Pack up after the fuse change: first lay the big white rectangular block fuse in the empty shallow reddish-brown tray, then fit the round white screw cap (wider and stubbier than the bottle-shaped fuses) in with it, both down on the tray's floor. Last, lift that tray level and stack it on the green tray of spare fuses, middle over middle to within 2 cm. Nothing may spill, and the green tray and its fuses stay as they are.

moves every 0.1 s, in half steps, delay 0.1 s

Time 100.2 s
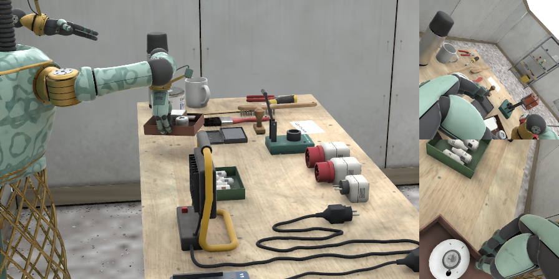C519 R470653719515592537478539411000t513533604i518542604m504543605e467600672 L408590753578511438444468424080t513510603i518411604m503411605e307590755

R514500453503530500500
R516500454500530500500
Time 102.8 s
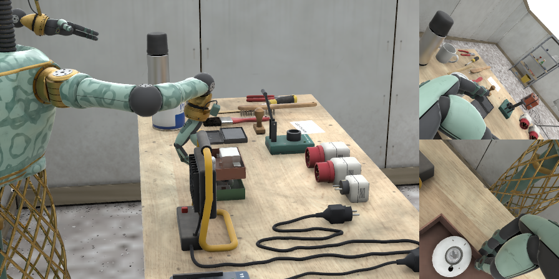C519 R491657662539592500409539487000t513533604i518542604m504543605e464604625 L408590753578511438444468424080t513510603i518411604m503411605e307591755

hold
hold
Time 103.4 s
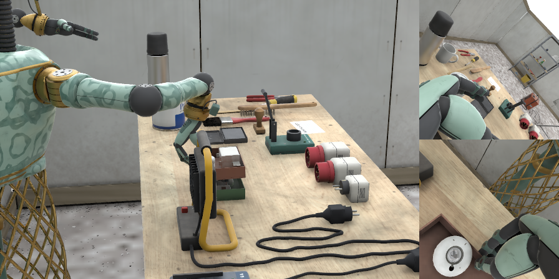C519 R491656662539592500409539487000t513533604i518542604m504543605e464604625 L408590752578511438444468424080t513510603i518411604m503411605e307591755

R497496500502500496500
R497498500500500497500
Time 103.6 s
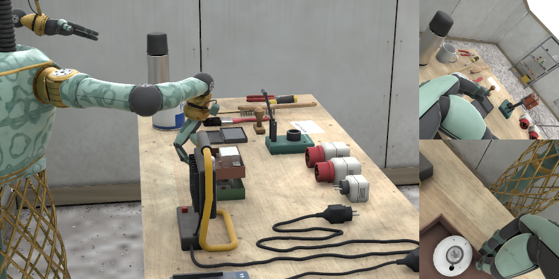C519 R491656662539592500409539487000t513533604i518542604m504543605e464604625 L408590753578511438444468424080t513510603i518411604m503411605e307591755

R497506500498496501500
R497516500500494506500
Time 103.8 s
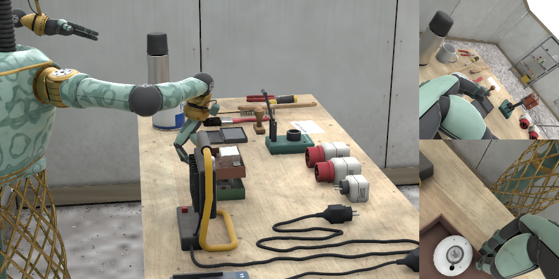C519 R491657662539592500409539487000t513533604i518542604m504543605e464604625 L408590752578511438444468424080t513510603i518411604m503411605e307591755

R497518500501496504500
R496516498500498500500
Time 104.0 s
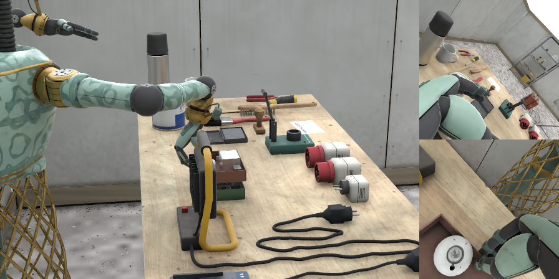C519 R491659663536593501408536484000t513533604i518542604m504543605e464604626 L408590752578511438444468424080t513510603i518411604m503411605e307591755

R496514498
R494510500
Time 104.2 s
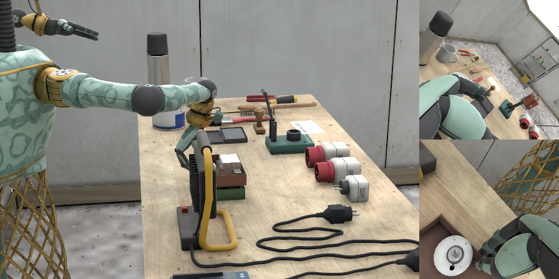C519 R491661663536593501408536484000t513533604i518542604m504543605e464605626 L409590753578511438444468424080t513510603i518411604m503411605e307591755

hold
R497498500
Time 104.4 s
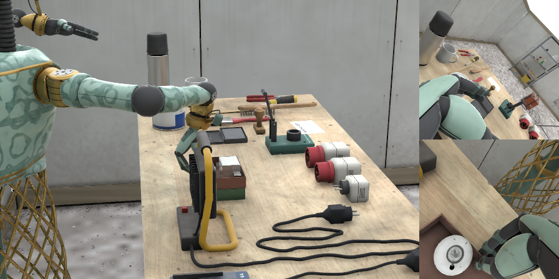C519 R491663663536593501408536484000t513533604i518542604m504543605e464605626 L408590752578511438444468424080t513510603i518411604m503411605e307591755

hold
hold
R497498500500500500500t502528485i499485492m501488493
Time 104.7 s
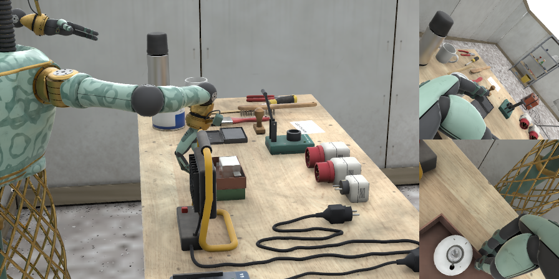C519 R491663663536593501408536484000t513533604i518542604m504543605e465605627 L408590752578511438444468424080t513510603i518411604m503411605e307591755

Rt500510497i499495498m500496498
Rt500499500i500501500m500501500
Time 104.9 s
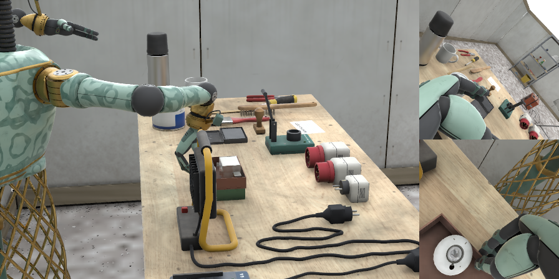C519 R491663663535593501408535484000t513533604i517542604m503543605e465605627 L408590752578511438444468424080t513510603i518411604m503411605e307591755

Rt501498500i501502500m501502500
Rt501497500i501503500m501504500
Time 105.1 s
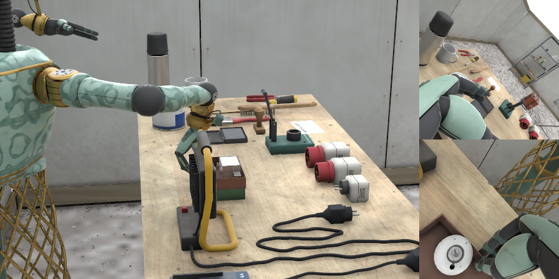C519 R491663663535594501408535484000t512531604i517544605m503543605e465605627 L408590752578511438444468424080t513510603i518411604m503411605e307590755

Rt500497500i500503500m500504500
Rt500489500i500512500m500513500
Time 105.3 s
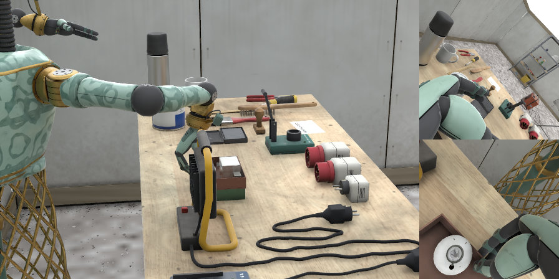C519 R491663663536593501408536484003t513530604i518545605m503545605e465605627 L408590752578511438444468424080t513510603i518411604m503411605e307590755

Rt500485500i500518501m500515500
Rm500515500
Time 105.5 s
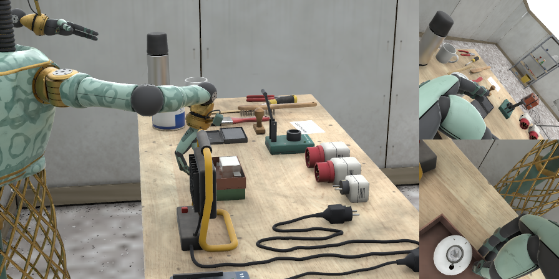C519 R491663663536593501408536484011t513526604i517549605m503550605e465605627 L408590752578511438444468424080t513510603i518411604m503411605e307590755

hold
Rm500504500
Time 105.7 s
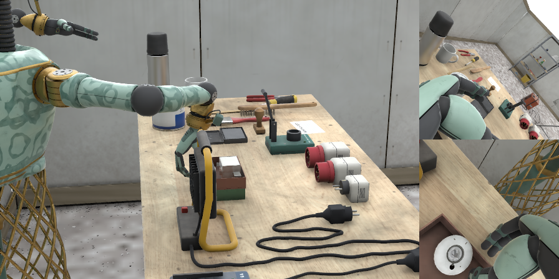C519 R491663663536593501408536484032t513517604i518561606m503561605e465605627 L408590752578511438444468424080t513510603i518411604m503411605e307590755

hold
hold
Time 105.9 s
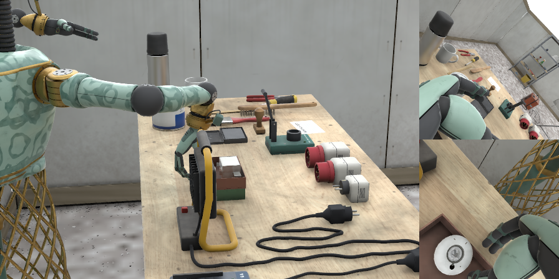C519 R491663663536593501408536484038t513514604i518564606m503565605e465605627 L408590752578511438444468424080t513510603i518411604m503411605e307590755

hold
R496496498
R496482498
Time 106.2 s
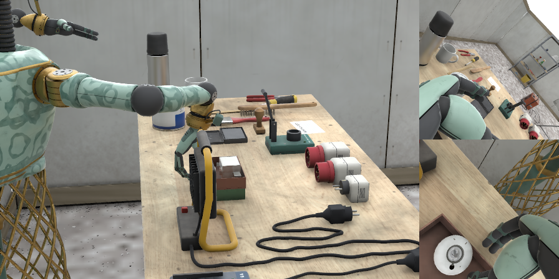C519 R491662663536593501408536484038t513514604i518564606m503565605e465605627 L408590752578511438444468424080t513510603i518411604m503411605e307590755

R497462500
R503438495
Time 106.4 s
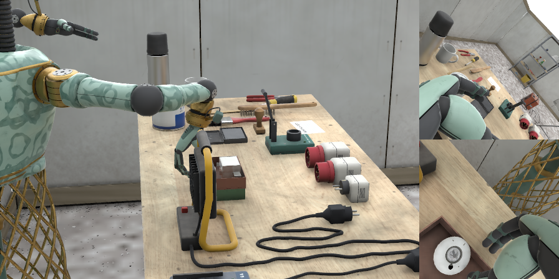C519 R491660662536593501408536484038t513514604i518564606m503565605e464605626 L408590752578511438444468424080t513510603i518411604m503411605e307590755

R515422487
R534422472
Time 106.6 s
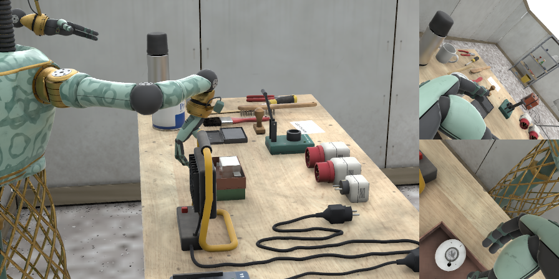C519 R492652662536593502408536484038t513514604i518564606m503565605e464604626 L408590752578511438444468424080t513510603i518411604m503411605e307590755

R548430461
R545448463e507474520 Le504496502
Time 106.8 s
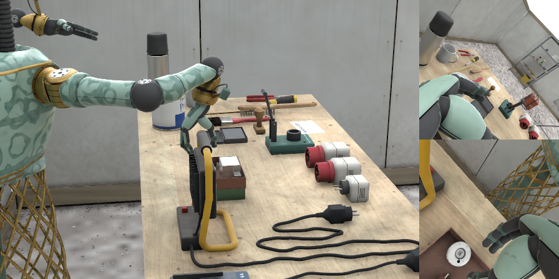C519 R497644658536593502408536484038t513514604i518564606m503565605e465602627 L408590752578511438444468424080t513510603i518411604m503411605e307590755

R536464468e503466519
R532468472e506468522
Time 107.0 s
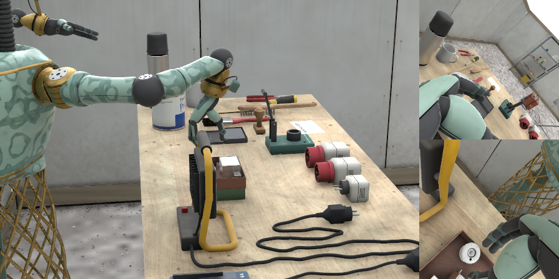C519 R502639654535594502408535484038t513514604i518564606m503565605e465600629 L408590752578511438444468424080t513510603i518411604m503411605e307590755

R529470475e507470526
R524474479e504472526
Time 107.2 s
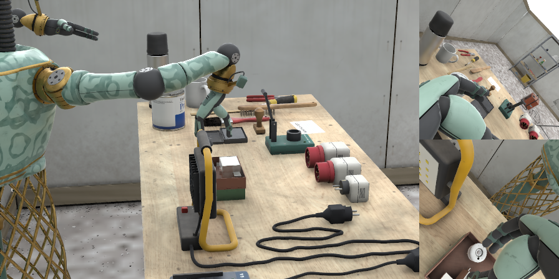C519 R506635651535594502408535484038t513514604i518564606m503565605e466596630 L408590752578511438444468424080t513510603i518411604m503411605e307590755

R515482484e502478520
Re502492511
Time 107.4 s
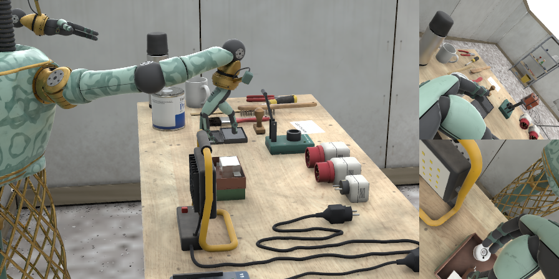C519 R509633649536593502408535484038t513514604i518564606m503565605e466593633 L408590752578511438444468424080t513510603i518411604m503411605e307590755

hold
hold
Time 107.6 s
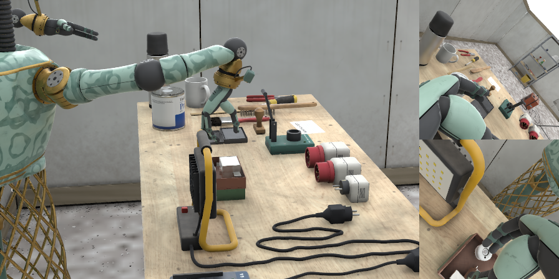C519 R509633649536593502408536484038t513514604i518564606m503565605e466592634 L408590753578511438444468424080t513510603i518411604m503411605e307590755

hold
hold
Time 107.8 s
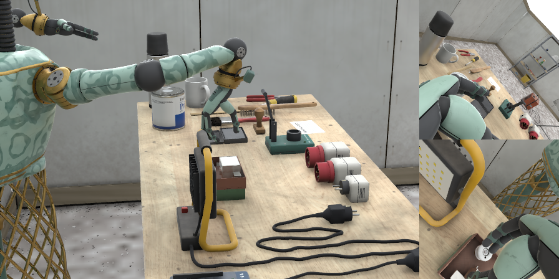C519 R509633649536593501408536484038t513514604i518564606m503565605e466593634 L408590752578511438444468424080t513510603i518411604m503411605e307590755

hold
R494500500
